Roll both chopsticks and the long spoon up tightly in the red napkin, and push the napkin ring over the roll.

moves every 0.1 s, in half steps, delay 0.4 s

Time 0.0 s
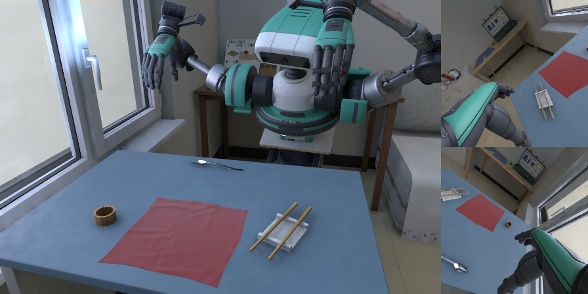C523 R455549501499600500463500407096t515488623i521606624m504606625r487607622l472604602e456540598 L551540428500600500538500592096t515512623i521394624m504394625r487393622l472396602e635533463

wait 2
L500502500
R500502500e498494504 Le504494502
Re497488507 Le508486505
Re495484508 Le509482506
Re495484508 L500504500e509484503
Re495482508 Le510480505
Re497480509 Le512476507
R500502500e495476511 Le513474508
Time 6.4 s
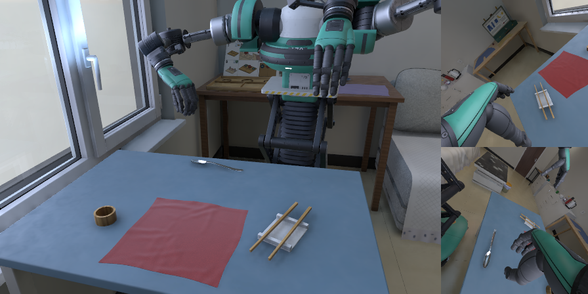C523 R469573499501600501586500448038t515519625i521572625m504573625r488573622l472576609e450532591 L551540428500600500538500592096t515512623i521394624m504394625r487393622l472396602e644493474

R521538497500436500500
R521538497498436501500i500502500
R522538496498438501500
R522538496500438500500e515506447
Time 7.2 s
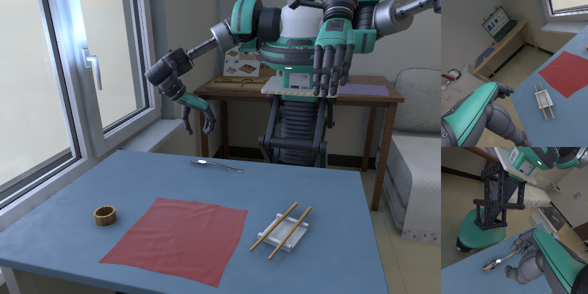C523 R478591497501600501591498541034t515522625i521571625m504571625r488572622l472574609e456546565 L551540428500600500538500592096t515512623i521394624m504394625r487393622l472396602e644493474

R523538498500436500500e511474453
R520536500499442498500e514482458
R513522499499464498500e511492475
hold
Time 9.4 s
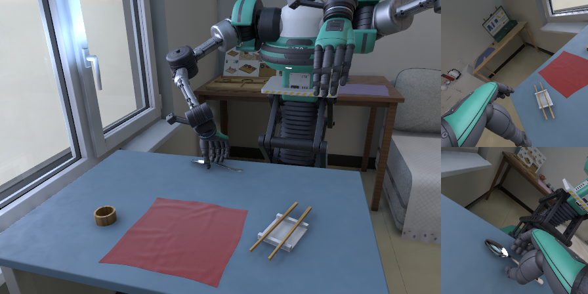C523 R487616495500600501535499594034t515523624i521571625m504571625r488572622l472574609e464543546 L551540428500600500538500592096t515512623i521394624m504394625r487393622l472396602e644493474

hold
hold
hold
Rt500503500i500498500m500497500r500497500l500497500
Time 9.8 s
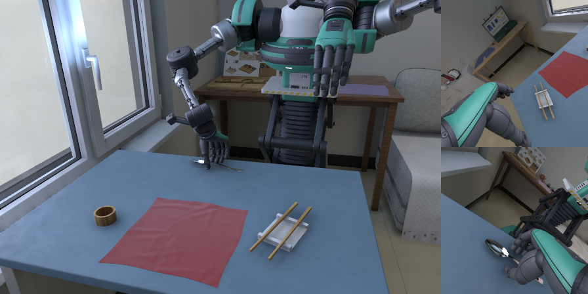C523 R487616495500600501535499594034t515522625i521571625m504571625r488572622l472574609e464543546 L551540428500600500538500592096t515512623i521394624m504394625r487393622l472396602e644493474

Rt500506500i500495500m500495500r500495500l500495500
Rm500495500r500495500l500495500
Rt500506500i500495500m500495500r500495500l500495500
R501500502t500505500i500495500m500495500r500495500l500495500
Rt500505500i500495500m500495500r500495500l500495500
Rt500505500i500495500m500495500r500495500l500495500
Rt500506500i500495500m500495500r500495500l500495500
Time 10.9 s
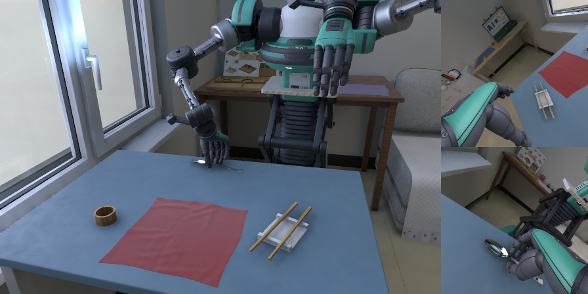C523 R487616495500600501535499594015t515531625i521561625m504561625r488561622l472563609e464543546 L551540428500600500538500592096t515512623i521394624m504394625r487393622l472396602e644493474

Rt500507500i500494500m500497500l500495500
Rt500505498i500497499m500499499r500495500l500495500
Rt500508497i500496498m500499499
Ri499497497
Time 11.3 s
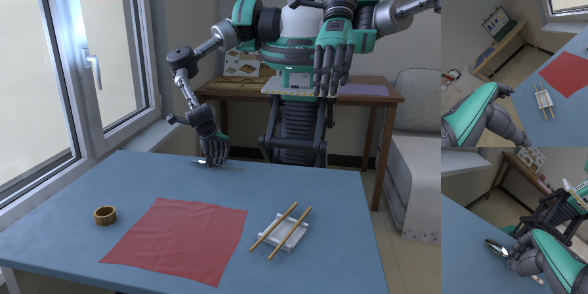C523 R487616495500600501535499594003t515537625i521555626m504555626r488555622l473557609e464543546 L551540428500600500538500592096t515512623i521394624m504394625r487393622l472396602e644493474

Rt501512497i500496498m500496499r500498499l500497500
R500494500r500497499
R500472500t500509498i500494498
R500448500
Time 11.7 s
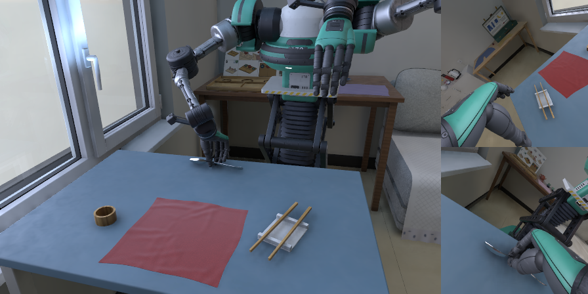C523 R487616496500600501535499594000t515539625i521551626m504553625r487550622l472552609e464543546 L551540428500600500538500592096t515512623i521394624m504394625r487393622l472396602e644493474

R500436500i499492497e485472505
R500440500t500508497i499493497r501498499e485462500
R500464500e490472498
R498488501
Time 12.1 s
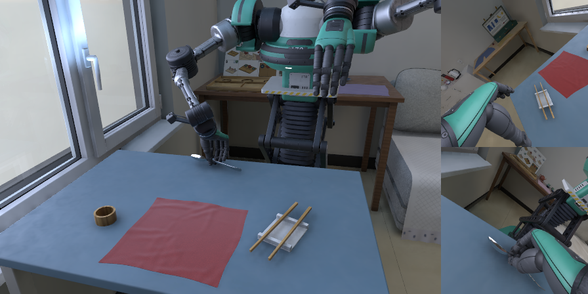C523 R487612495500600501535499594000t516542625i522553626m504551625r487549622l472549609e462542547 L551540428500600500538500592096t515512623i521394624m504394625r487393622l472396602e644493474

Rt501507498i499496499
hold
hold
hold
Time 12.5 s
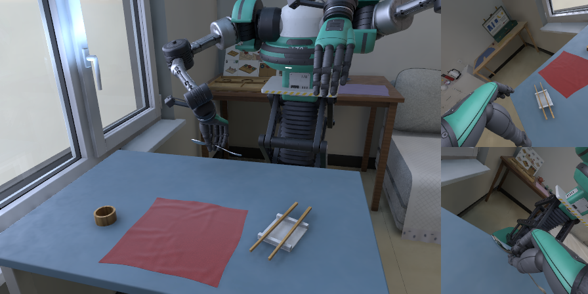C523 R487602495500600501535499594000t515543624i521552625m504550625r488547621l472549609e460536547 L552540428500600500538500592096t515512623i521394624m504394625r487393622l472396602e644493474

Ri500495498r500503500l500502500
Rt501508497i500494498r500501500l500501500
Rt501507497i500495498r500503500l500503500
Rt501508497
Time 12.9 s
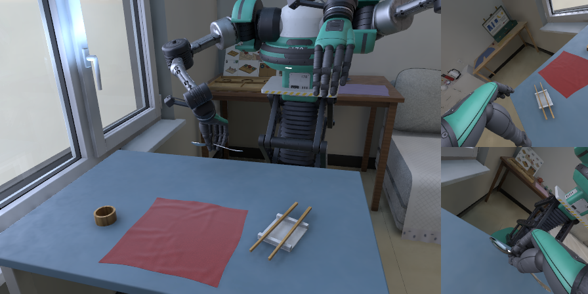C523 R487602495500600501535499594000t514543624i521552626m504550625r488547621l472549609e460536547 L551540428500600500538500592096t515512623i521394624m504394625r487393622l472396602e644493474

Ri499494498r500501500
hold
hold
hold
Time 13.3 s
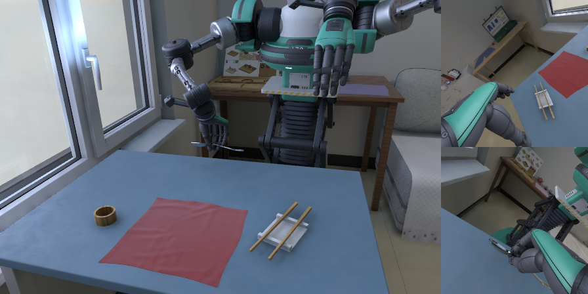C523 R487602495500600501535499594000t515543624i521552626m504550625r488549621l472551609e460536547 L551540428500600500538500592096t515512623i521394624m504394625r487393622l472396602e644493474

hold
B504495501
B510488503
Rl500498500 B518479506
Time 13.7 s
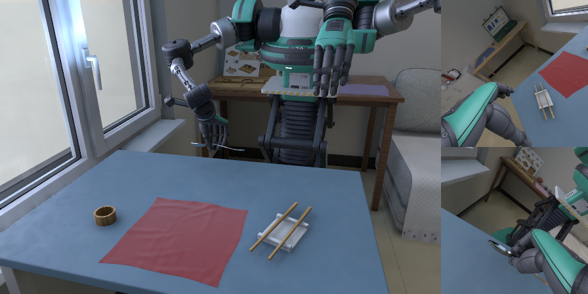C523 R487602495500600501535499594000t514543624i521552626m504550625r488550621l472552609e460536547 L551540428500600500538500592096t515512623i521394624m504394625r487393622l472396602e644493474

Rl500501500 B524471507
Rl500497500 B530464509
B533461510
B535459511
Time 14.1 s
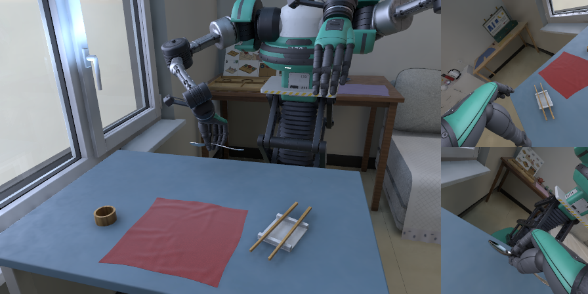C523 R484602494500600501534499594000t514543624i521552626m504550625r488550621l472552609e454536544 L549539427499600500538500593096t515512623i521394624m504394625r487393622l472396602e639493473

B535458511
B534459511
B531462509
B527468508
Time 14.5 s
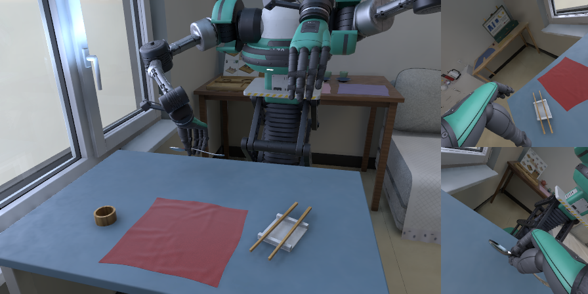C523 R465602484500600501531499595000t514543624i521552626m504550625r488550621l472550609e435536533 L532540420500600500535500594096t515512623i521394624m504394625r487393622l472396602e621493468

B522475507
B515482505
B508491502
R506496504
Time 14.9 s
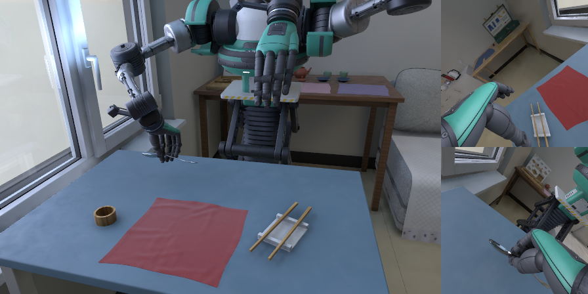C523 R446603474501600502529498596000t514543624i521552626m504550625r488550621l472549609e415536523 L515540411500600500532500595096t515512623i521394624m504394625r487393622l472396602e604493463

hold
hold
hold
hold
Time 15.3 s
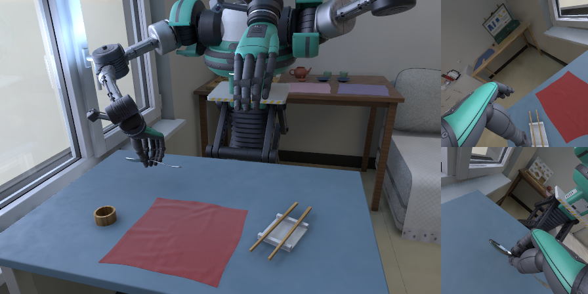C523 R439603469501600502527498596000t514543624i521552626m504550625r488550621l472549609e410536519 L509540407500600500531500595096t515512623i521394624m504394625r487393622l472396602e599493461

hold
L502500499500502500500
L504500499501504497500
L501504497502508493500
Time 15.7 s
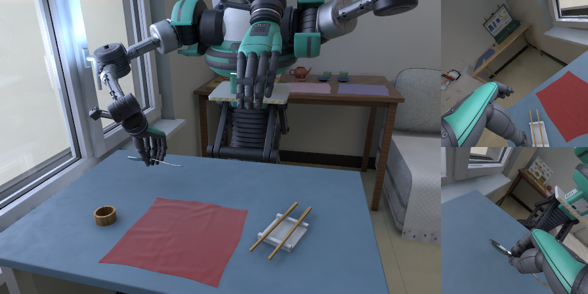C523 R441602470500600501527499596000t514543624i521552626m504550625r488550621l472549609e410536519 L510539408500600500531500595096t515512623i521394624m504394625r487393622l472396602e599493461

L500508496503514490500e493516492
L502510493504520488500e492522490
L505514490505524485500e492524490
L505518490506528483500e488526490
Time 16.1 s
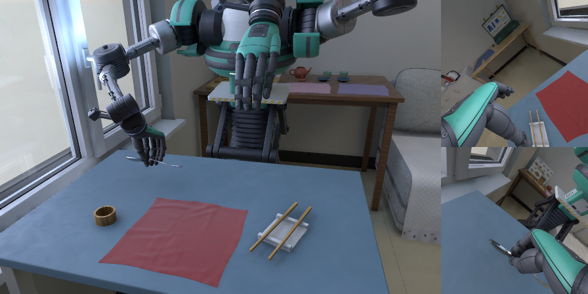C523 R440602470500600501527499596000t514543624i521552626m504550625r488550621l472549609e410536519 L510540407501600501533499594096t515512623i521394624m504394625r487393622l472396602e598493460

Re500504500 L507520489506534483500e487532488
L508524488508538482500e487540488
L512528487511542483500e485540489
L515538488513546482500e486544490
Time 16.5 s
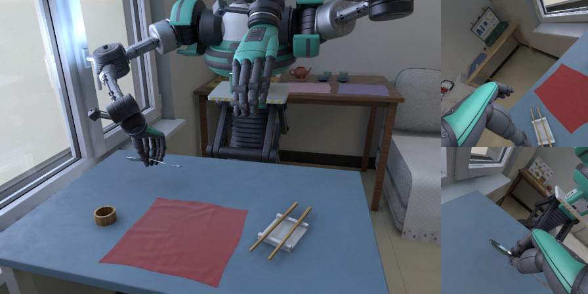C523 R440602470500600501527499596000t514543624i521552626m504550625r488550621l472549609e410536519 L511543406512599503547492588096t515512623i521394624m504394625r487393622l472396602e596499458

L517538487511548485500e484546491
L519546489513552489500e484550491
L522552490516554492500e485550495
L524558491516556496500e486554497
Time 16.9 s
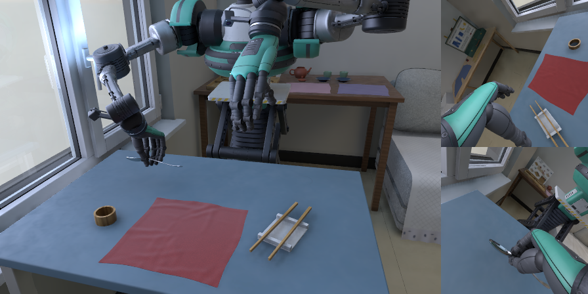C523 R440602470500600501527499596000t514543624i521552626m504550625r488550621l472549609e410537519 L514548403526597504569479569096t515512623i521394624m504394625r487393622l472396602e593507456

L524560491515556501500e487554500
L526566496514556503500e488556502
L526568501514554508500e489554504
L527570503513552512500e490552508
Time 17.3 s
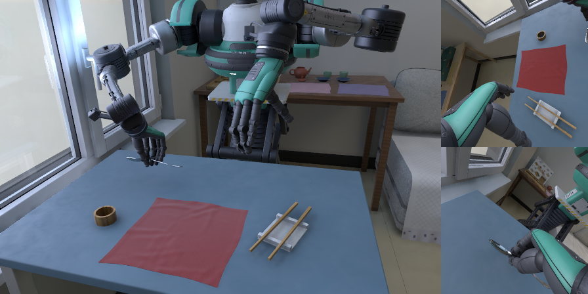C523 R440602470500600501527499596000t514543624i521552626m504550625r488550621l472549609e410536519 L518559400535594502588467535096t515512623i521394624m504394625r487393622l472396602e590519455

L527572505512550515500e491550510
L525570510511546517500e492548512
L524568512509540518500e493544511
L522564513509536518500e495538515
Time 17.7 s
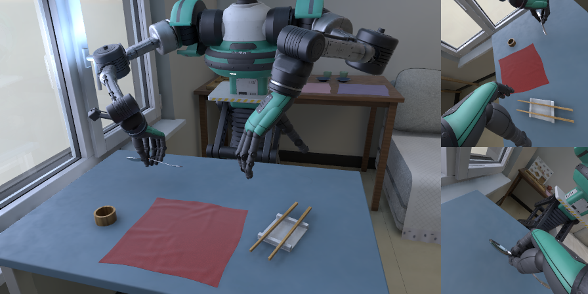C523 R440602470500600501527499596000t514543624i521552626m504550625r488550621l472549609e410536519 L524573400531595499595469493096t515512623i521394624m504394625r487393622l472396602e588530456

L519558516507530519500e496534512
L515550516505526519500e498530511
L514540514504520518500e497524510
L511534513503516514500e499520509
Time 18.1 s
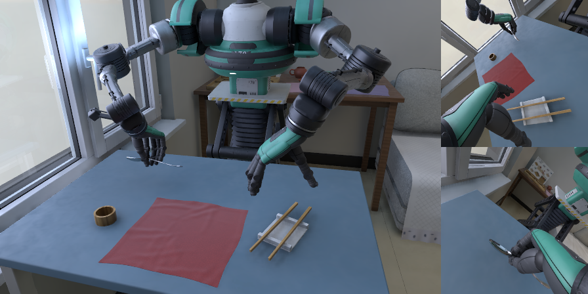C523 R440602470500600501527499596000t514543624i521552626m504550625r488550621l472549609e410537519 L529589401518598498590483461096t515512623i521394624m504394625r487393622l472396602e586540458

L508524510502512510500e500514506
L505514507
L501504502501502502500
hold
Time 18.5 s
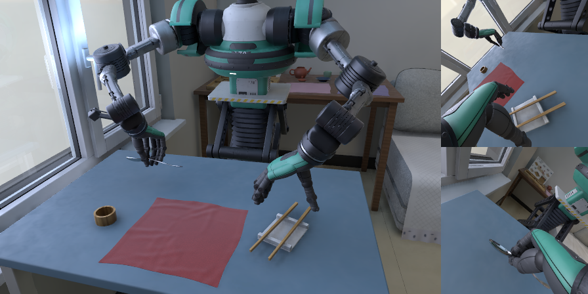C523 R440602470500600501527499596000t514543624i521552626m504550625r488550621l472549609e410536519 L531599405504600501583497445096t515512623i521394624m504394625r487393622l472396602e586546461

hold
hold
hold
hold
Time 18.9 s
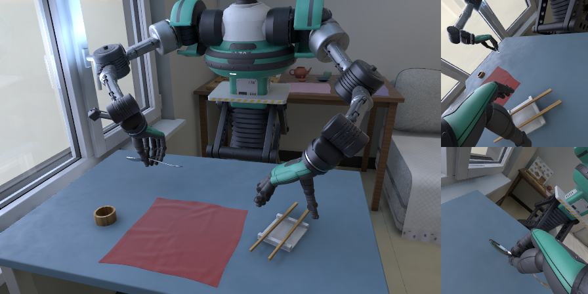C523 R440602470500600501527499596000t514543624i521552626m504550625r488550621l472549609e410537519 L532602406500600501581501441096t515512623i521394624m504394625r487393622l472396602e586547461

L503498501
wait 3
L497506499t500496501i500504501m500504500r500504500l500503502
L495512498t500491502m500503500r500506500l500504502
L495514498499502498500t500499500i500501500m500502500r500502500l500501501
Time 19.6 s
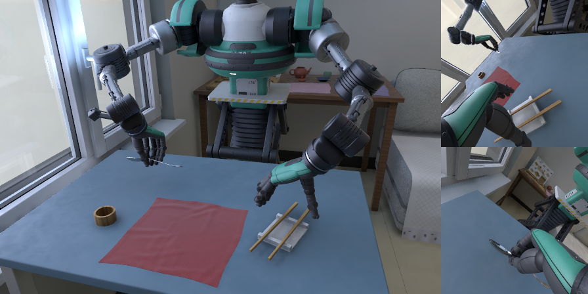C523 R440602470500600501527499596000t514543624i521552626m504550625r488550621l472549609e410537519 L532602406500600501581501441096t515512623i521394624m504394625r487393622l472396602e586547461

L495514498t500497500i500504500m500505500r500504500l500503502
L494514496t500496500i500506500m500510500r500505500l500506503
L494514496t500491500i500509500m500512500r500508500
L495516498500502500500t500489500i500506500m500511500r500511500l501508503
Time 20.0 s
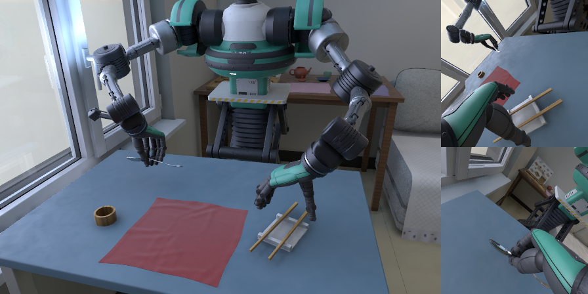C523 R440602470500600501527499596000t514543624i521552626m504550625r488550621l472549609e410537519 L532604405501600501580500441093t515506625i521398625m504397625r488398622l472399604e584547461

L496518500t500487501i500507501m500502500r500507500
L497520499t500498500i500503500m500501500r500501500l500499500
L499524498t500494500i500504500m500502500r500502500l500501501
L500526500t501482498i500509500m500507499
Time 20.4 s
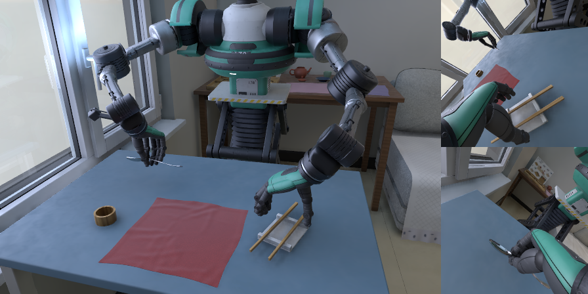C523 R440602470500600501527499596000t514543624i521552626m504550625r488550621l472549609e410537519 L530607405501600501580500440076t515499624i521406625m504409625r488406622l472405607e580547460

L500524500t500499500i500501500m500501500
L498516501t500506500m500499500
hold
hold
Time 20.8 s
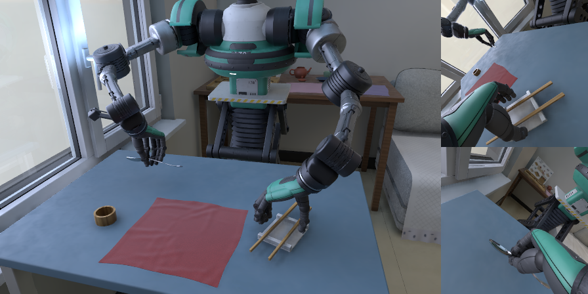C523 R440602470500600501527499596000t514543624i521552626m504550625r488550621l472549609e410537519 L530613404501600501580500440062t515489625i521412625m504412625r488410622l473408608e577547460

hold
Lt500498500i500503500m500503500r500503500l500504501
Lt500496500i500505500m500505500r500505500l500506501
Lm500505500r500505500
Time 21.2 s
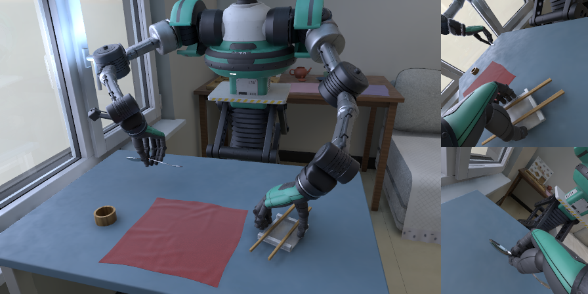C523 R440602470500600501527499596000t514543624i521552626m504550625r488550621l472549609e410537519 L530615404501600501580500440068t515494625i521412625m504411625r488411622l473409609e576548460

Lt500496500i500505500m500505500r500505500l500504500
Lt500496500i500505500m500505500r500505500l500503500
Lt500496500i500505500m500505500r500505500l500503500
Lt499496500i500505500m500505500r500505500l500503500
Lt499496500i500505500m500505500r500505500l500503500
